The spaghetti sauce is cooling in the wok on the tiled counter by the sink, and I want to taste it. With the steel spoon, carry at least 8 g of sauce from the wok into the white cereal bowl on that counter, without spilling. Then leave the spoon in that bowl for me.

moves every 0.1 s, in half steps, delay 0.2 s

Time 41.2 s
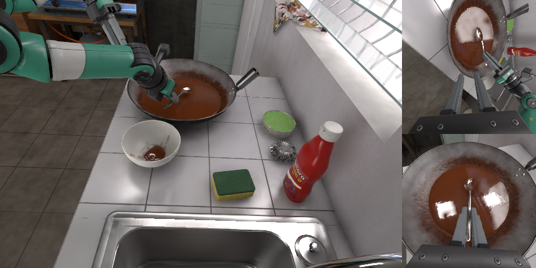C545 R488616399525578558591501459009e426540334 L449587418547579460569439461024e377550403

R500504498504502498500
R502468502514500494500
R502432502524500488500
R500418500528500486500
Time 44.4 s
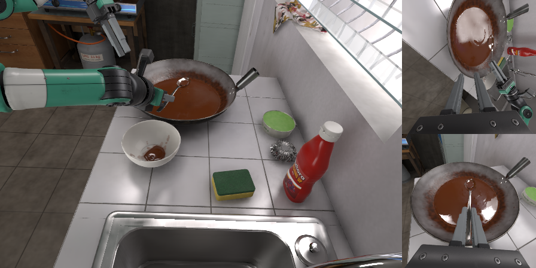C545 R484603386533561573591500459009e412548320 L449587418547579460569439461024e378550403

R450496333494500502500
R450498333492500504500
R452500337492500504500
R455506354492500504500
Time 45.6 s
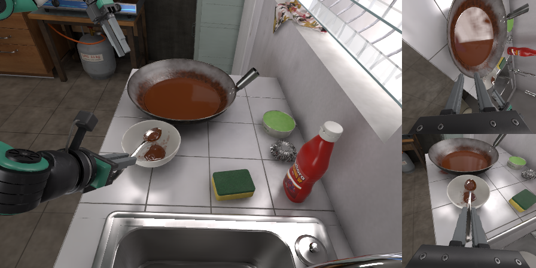C545 R469606332528566569591505458009e397551311 L448587418547579460569439461024e378550403

R502488506499518590500
R502488506497524592500
R502488508497528594500
R502488510497532592500
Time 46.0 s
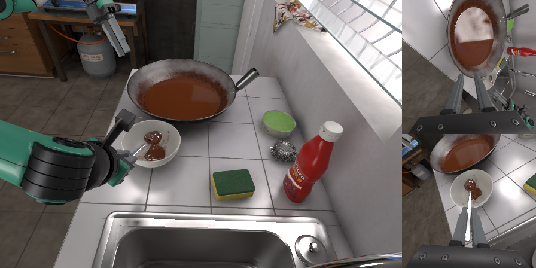C545 R469605333503573568578541453009e409549308 L449587418547579460569439461024e377550403

R504488512495536590500
R504488514495538582500
R504490514495536572500
R504494510495528552500
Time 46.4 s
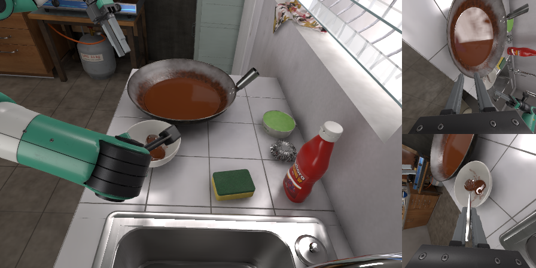C545 R469603334479570569540570441009e425543305 L449587418547579460569439461024e377550403

R502496506498518532500
hold
hold
hold
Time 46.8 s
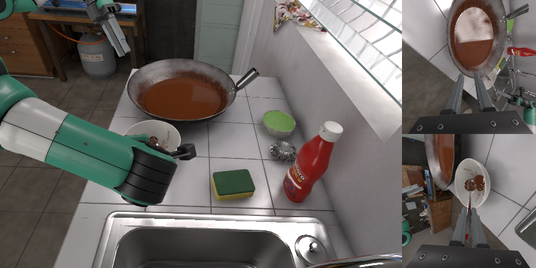C545 R470602336470564571510576436009e435537303 L449587418547579460569439461024e377550403

hold
hold
hold
hold
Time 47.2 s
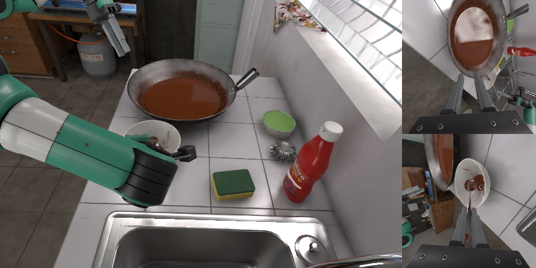C545 R470602336470564571508576436009e436537303 L449587418547579460569439461024e378550403

hold
hold
hold
hold
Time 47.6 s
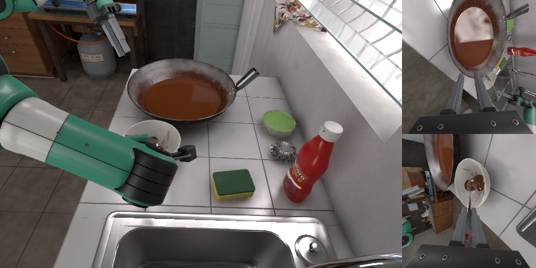C545 R470602336470564571508576436009e436537303 L449587418547579460569439461024e378550403

R500494498500494492500
R498490496500488480500
R496492492502476456500
R494498488505466434500
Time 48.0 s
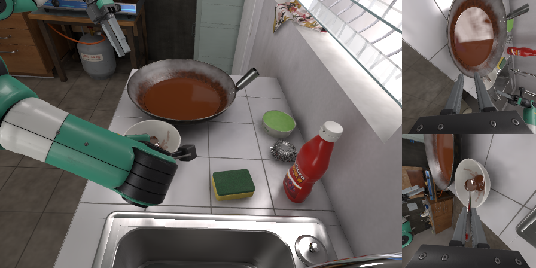C545 R470601336470564571511576436009e436537303 L449587418547579460569439461024e378550403

R494504486507460416500
R494508486505458406500
R496510488503462400500
R498512490503468396500
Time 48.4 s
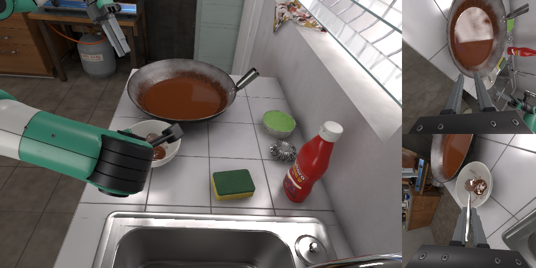C545 R469601334482571568547567442009e426543305 L449587418547579460569439461024e378550403

R500514494503474396500
R502512500501480400500
R508506518501488418500
R514498544499494440500
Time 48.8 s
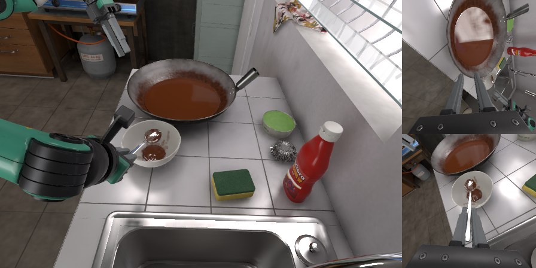C545 R469603333511572569584530455009e408549308 L449587418547579460569439461024e378550403

R525492582500498466500
R533488616
R539490642500500494500
R542490654
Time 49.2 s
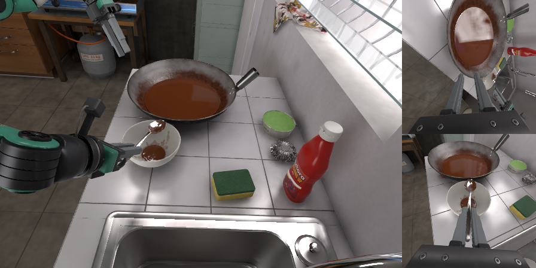C545 R471603340531565569591501459009e396551312 L448587418547579460569439461024e378550403

R542490660494500502500
R544490662490500506500
R544488664484500508500
R544488662480500510500
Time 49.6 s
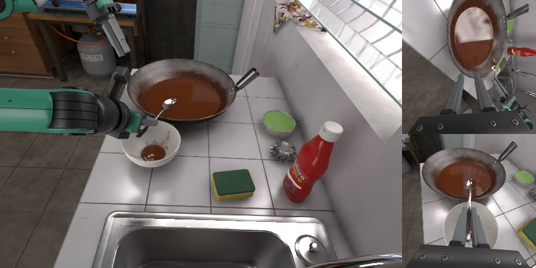C545 R478602364531567568591499459009e399551313 L449587418547579460569439461024e377550403

R539492646478500512500
R533498622476500512500
R521500580482500510500
hold
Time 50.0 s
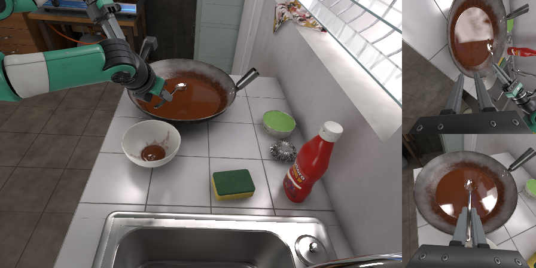C545 R485601390527576559591500459009e416546325 L449587418547579460569439461024e377550403

hold
R500500504
hold
hold
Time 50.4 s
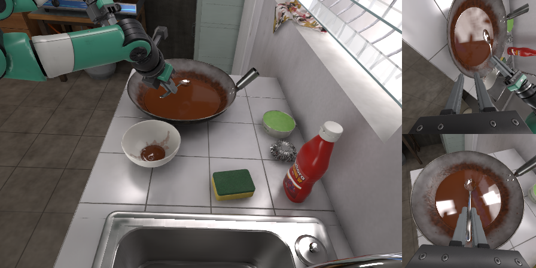C545 R486601395525580555591500459009e420544330 L449587418547579460569439461024e377550403

hold
hold
hold
hold
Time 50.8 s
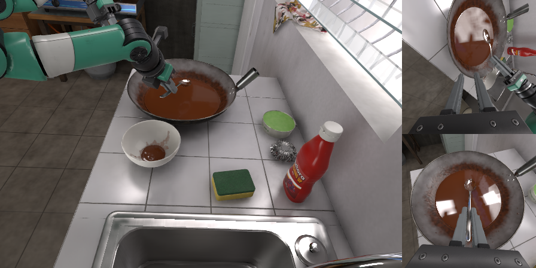C545 R486601396525580555591500459009e420544330 L449587418547579460569439461024e378550403

R504530508504500498500
R508560516508502496500
R508586520510502496500
R508592516508502494500
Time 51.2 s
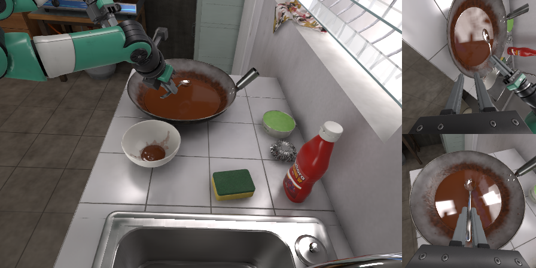C545 R487603396525579556591500459009e421544330 L449587418547579460569439461024e378550403

R504574508506502496500
R502548500504502496500
R500524498
R500504498504500498500
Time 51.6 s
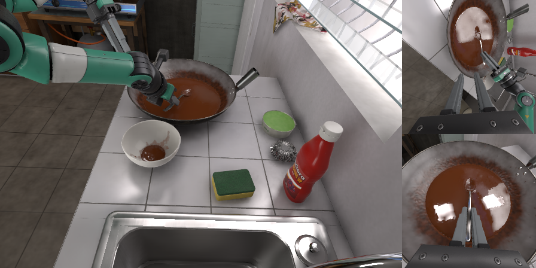C545 R488617399527576559591500458009e426540334 L449587418547579460569439461024e377550403

R500468500512500494500
R502434500522500490500
R500418500528500486500
R500422500530500486500
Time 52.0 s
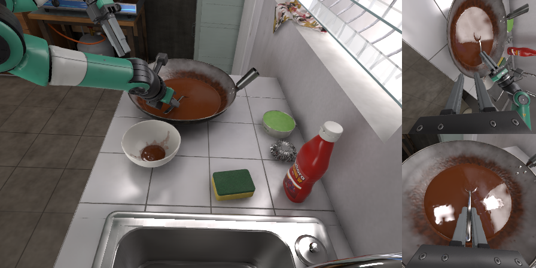C545 R488614399529572563591500458009e424542331 L449587418547579460569439461024e378550403

R498444500524498488500
R498464500518500492500
hold
hold
